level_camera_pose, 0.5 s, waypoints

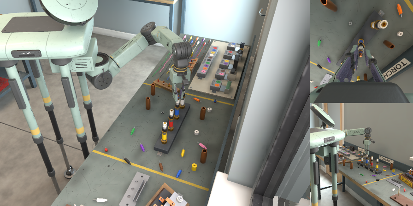R 114 832 1048, 0 100 0, 97 0 26, 18. Base. Camera 1854, 0 64 77, 100 0 0
R528708512500600500597500526018 B500500500

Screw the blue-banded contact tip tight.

R528708512500600500513500599018
